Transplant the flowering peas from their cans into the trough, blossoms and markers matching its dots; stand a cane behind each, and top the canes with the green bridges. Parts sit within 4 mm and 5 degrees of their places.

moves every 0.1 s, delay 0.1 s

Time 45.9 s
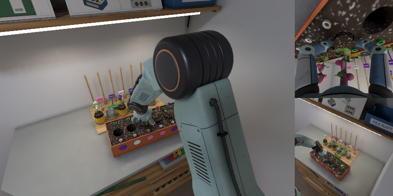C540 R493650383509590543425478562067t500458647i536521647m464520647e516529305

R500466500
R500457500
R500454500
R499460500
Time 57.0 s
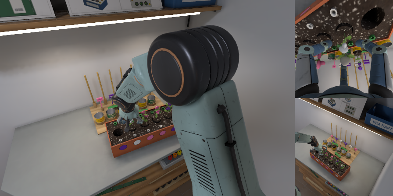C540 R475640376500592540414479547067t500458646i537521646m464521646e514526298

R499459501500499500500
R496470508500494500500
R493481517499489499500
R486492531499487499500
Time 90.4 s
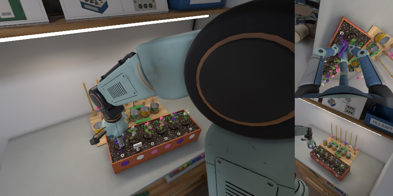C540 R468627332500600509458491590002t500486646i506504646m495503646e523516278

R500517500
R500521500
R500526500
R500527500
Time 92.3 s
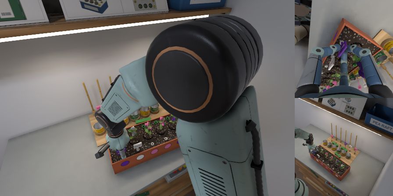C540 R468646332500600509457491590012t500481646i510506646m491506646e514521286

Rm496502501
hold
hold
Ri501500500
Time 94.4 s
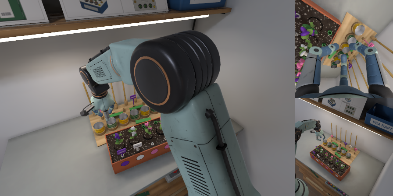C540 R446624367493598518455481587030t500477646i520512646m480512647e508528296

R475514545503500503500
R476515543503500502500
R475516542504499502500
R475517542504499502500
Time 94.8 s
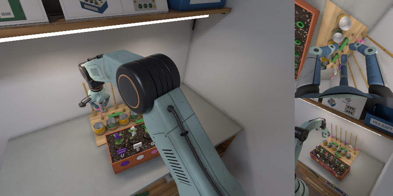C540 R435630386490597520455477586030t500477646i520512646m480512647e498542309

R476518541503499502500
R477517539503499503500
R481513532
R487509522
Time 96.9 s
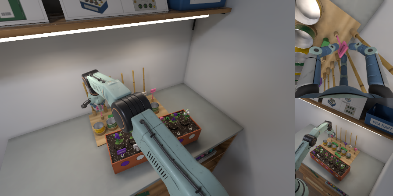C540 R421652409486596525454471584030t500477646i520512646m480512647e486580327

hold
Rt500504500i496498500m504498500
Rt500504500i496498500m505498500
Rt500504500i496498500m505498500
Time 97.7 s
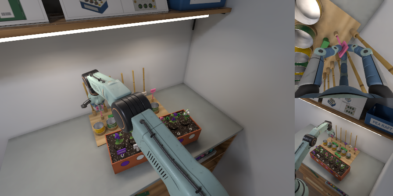C540 R421652409486596525454471584011t500486647i512507647m489507647e486580327

Rt500499500i495497500m506496499
Ri495497499m506496499
Ri494496499
Rt500503499i496498498m504497498
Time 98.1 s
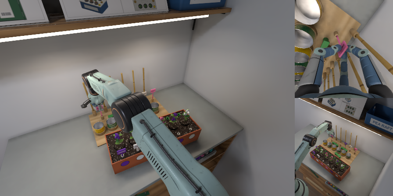C540 R421652409486596525454471584006t500484647i508505647m494504648e486580327

Rt500507497i493495495m507495494
Rt500510495i489493492m511493491
Rm511493492
Rt500509496
hold
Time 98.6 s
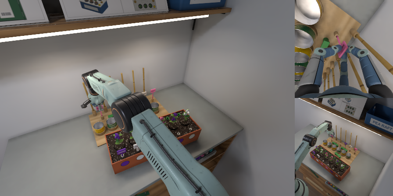C540 R421652409486596525454471584003t500486646i506504646m495504646e486580327

hold
R500491501
R500481501
R500474501
R500472500
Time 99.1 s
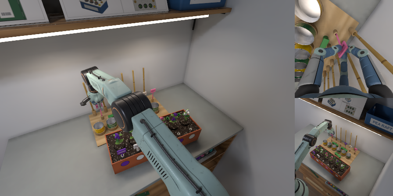C540 R421647409486596525454471584003t500486646i506504646m495504646e486579327

R502472497499500500500
R506471493498501499500
R515471483498501499500
R523473473497501499500
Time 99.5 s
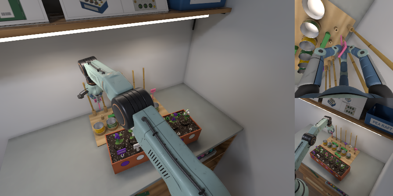C540 R423634407486596524455473585002t500485646i506503646m495503646e487575325

R531474465497501499500
R533477462497501498500
R534478461497501498500
R534480462497501498500
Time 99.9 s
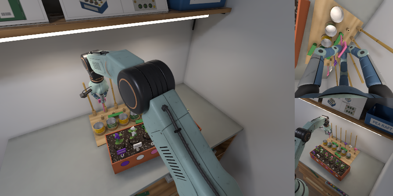C540 R436623392488597521456476586002t500485646i506503646m495503646e497547314

R535479461496501498500
R535479461496501498500
R534480462496501498500
R533480462496501498500
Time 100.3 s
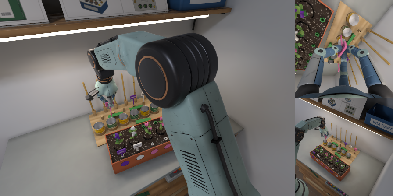C540 R452614375490598517457480588002t500485646i506503646m495503646e509530300

R533479462496501498500
R534479462496501498500
R535481461496501497500
R535484461496502497500
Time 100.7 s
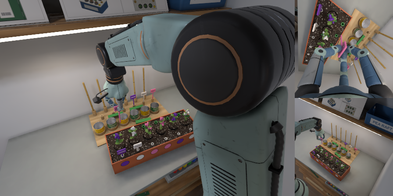C540 R467605358492599513458485589002t500485646i506503646m495503646e521519286

R535495462496502498500
R536507462496501498500
R532520468495501497500
R526528475496501497500
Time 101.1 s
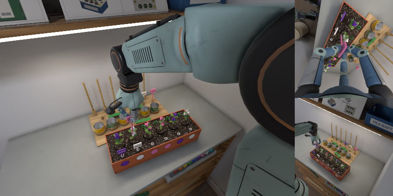C540 R483605341495600509459490591002t500485646i506503646m495503646e532513271

R517527485497501498500
R510520492498501499500
R504511497
R501503499
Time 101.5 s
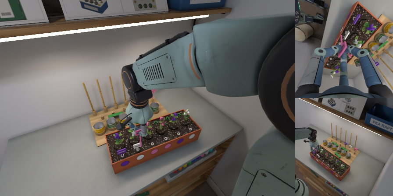C540 R490615335497600505460495592002t500485646i506503646m495503646e535513268

hold
R500500500
hold
B500496500
B499489500
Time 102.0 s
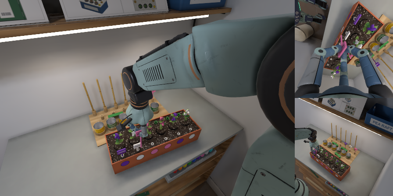C540 R490615335498600505460495592002t500485646i506503646m495503646e535513268

B499481500
B499475500
B499471500
B499470500
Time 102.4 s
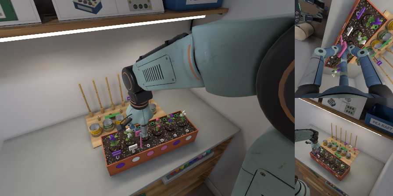C540 R490615335498600505460495592002t500485646i506503646m495503646e535513268

B499472500
B499477500
B500484500
B500493500
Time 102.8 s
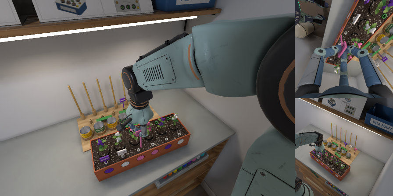C540 R490615335497600505460495592002t500485646i506503646m495503646e534513268

hold
hold
hold
hold
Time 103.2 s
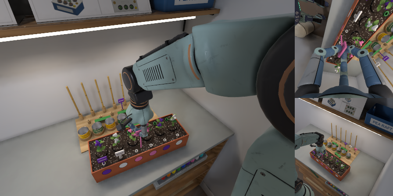C540 R490615335498600505460495592002t500485646i506503646m495503646e535513268

hold
hold
R497508504
R495515509
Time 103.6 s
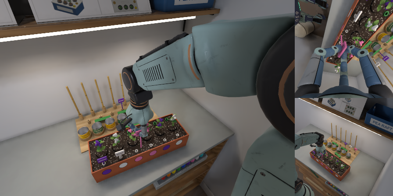C540 R490615335498600505460495592002t500485646i506503646m495503646e535513268

R494517511
R495515509
R497509505
hold
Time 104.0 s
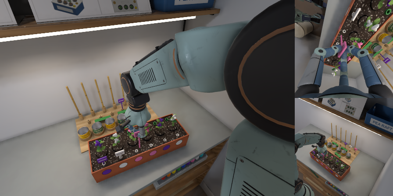C540 R488622339498600504460495592002t500485646i506503646m495503646e531514274

hold
hold
hold
R494504499502500500500
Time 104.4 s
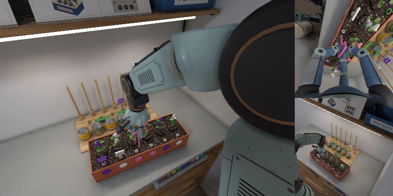C540 R487623339498600505460495592002t500485646i506503646m495503646e530514275

R489508497503499500500
R490512496
R494514498501500500500
R498516499
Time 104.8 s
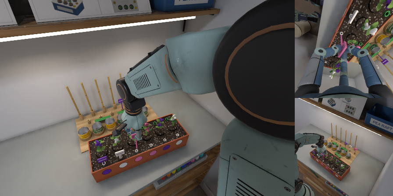C540 R484626338498600507460492591002t500485646i506503646m495503646e529515276

R500517499
R500521500
R500526500
R500527500
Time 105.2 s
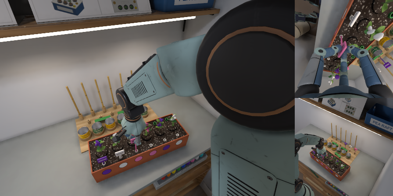C540 R483634338498600508460492591002t500485646i506503646m495503646e526516280

R500525500
R500519500
R500513500
R500507500
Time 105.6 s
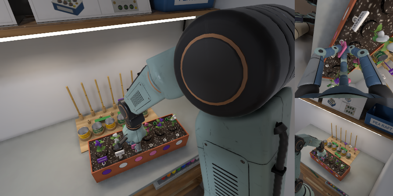C540 R483644338498600508460492591002t500486646i506503646m495503646e521519285

hold
hold
R500500499t500507497i493496495m508495495
Rt500502499i497499499m503498499
Rt500499500i501500500m499501500
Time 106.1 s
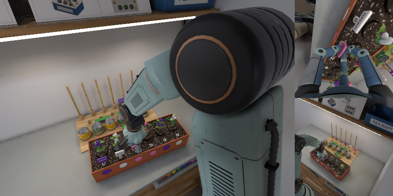C540 R483646338498600508460492591002t500486646i506503646m494503646e521519287

Rt500497500i503501500m497501500
Rt500495500i504502500m496502500
hold
Rt500499500m498501500
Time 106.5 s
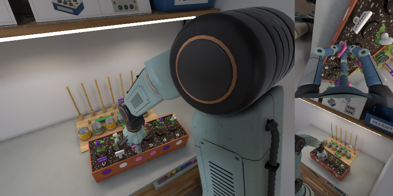C540 R483646338498600508460492591009t500482647i509505646m492505646e521519287

Rt500503500i504502500m495503500
Rt500503500i504502500
hold
Rm498501500
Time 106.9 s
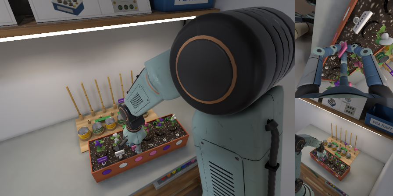C540 R483646338498600508460492591015t500483647i512507646m488507646e521519287

hold
hold
hold
hold
